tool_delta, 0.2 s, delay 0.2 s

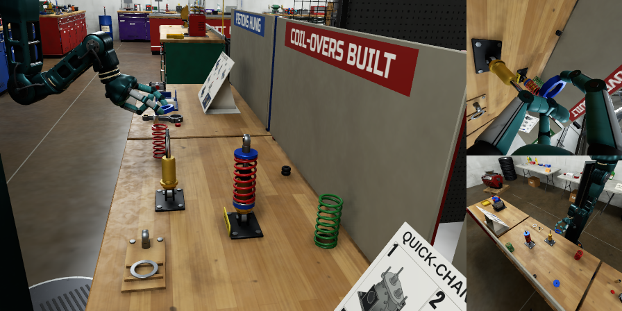R -215 319 1109, 83 56 -1, 56 -83 -3, 56, tips 0 29 107, 34 20 155, -34 20 155. Base. Camera 566, 1 38 93, 100 -3 0

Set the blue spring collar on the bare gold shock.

R415492529505499497485t500500499i489494498m511494498 B500500500
